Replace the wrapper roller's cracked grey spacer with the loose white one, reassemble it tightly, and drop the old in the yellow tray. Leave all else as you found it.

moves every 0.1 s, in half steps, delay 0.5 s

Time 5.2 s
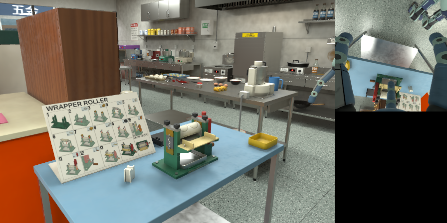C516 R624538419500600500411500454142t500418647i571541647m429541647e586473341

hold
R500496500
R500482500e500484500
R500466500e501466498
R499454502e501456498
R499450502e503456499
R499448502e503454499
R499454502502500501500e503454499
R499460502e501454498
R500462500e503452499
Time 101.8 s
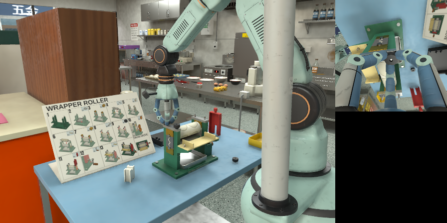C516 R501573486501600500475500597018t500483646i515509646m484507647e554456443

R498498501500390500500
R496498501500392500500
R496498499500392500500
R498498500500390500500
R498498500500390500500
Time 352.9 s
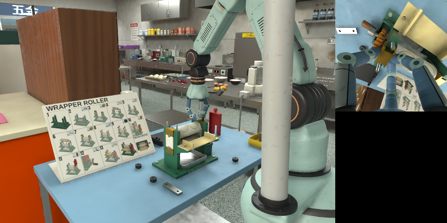C516 R534576504503600501427503431015t500469646i503505645m492505644e565454449

Rt500487500i526513500m479512501
Rt500493500i524512501m480511502
Rt500501500i517508501m487507501
Rt500506500
hold
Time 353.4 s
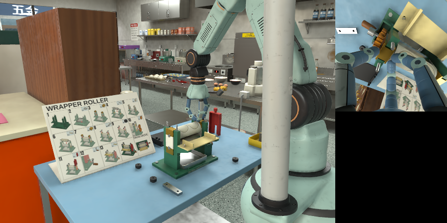C516 R534576505503600502427503431032t500461646i511509646m485510645e565454449

hold
Rm499500500
hold
hold
R500476500500498500500t500501500i500499500
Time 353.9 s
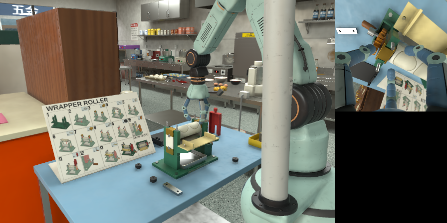C516 R534576504503600502427503431059t500462646i532519647m468519647e565454449

R500446500
R501416502500494500500
R503402505500490500500
R506414516498488500500
R509442529498488500500
R516482545498488500500
R523522557500488500500
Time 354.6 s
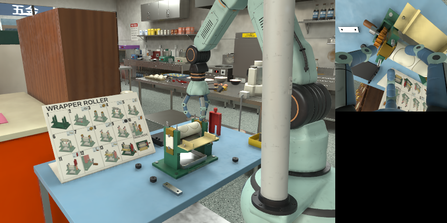C516 R534568504503600502428503430059t500463646i532519647m468519647e568451444

R525558568500486502500
R528580573500480502500
R528594573500478500500
R528598571500478500500
R526596570502478500500
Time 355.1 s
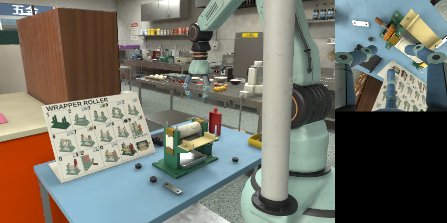C516 R537554512502600501437502423059t500463646i532518647m468519647e570451445

R526596570502480500500
R527598568501480502500
R527600566501480502500
R521594557502484500500
R515588541502488500500
